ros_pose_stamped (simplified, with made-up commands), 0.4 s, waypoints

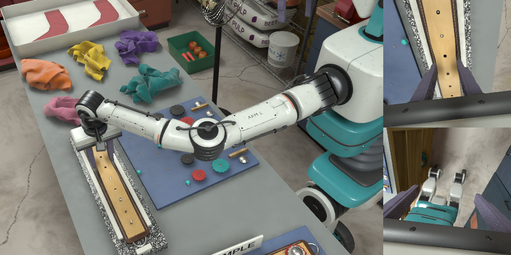R 425 -85 280, -29 12 -95, -2 -99 -12, 128. L 372 733 65, 16 -1 -99, 9 100 1, 44. Base. Camera -373 910 923, 59 -40 -71, -56 -83 0
right_pose: {position: {x: 0.4252, y: -0.0848, z: 0.2798}, orientation: {x: -0.987, y: 0.000, z: 0.148, w: 0.061}}
right_gripper: {position: 0.1280}
left_pose: {position: {x: 0.3720, y: 0.7325, z: 0.0650}, orientation: {x: 0.046, y: 0.996, z: -0.001, w: 0.083}}
left_gripper: {position: 0.0437}
base: {forward: 0.0000, left: 0.0000, turn_left: 0.000}

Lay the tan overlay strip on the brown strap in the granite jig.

right_pose: {position: {x: 0.4256, y: -0.0848, z: 0.2804}, orientation: {x: -0.987, y: 0.000, z: 0.148, w: 0.061}}
left_pose: {position: {x: 0.3737, y: 0.7318, z: 0.0522}, orientation: {x: 0.043, y: 0.999, z: 0.003, w: 0.015}}
left_gripper: {position: 0.0430}
base: {forward: 0.0005, left: -0.0002, turn_left: -0.001}
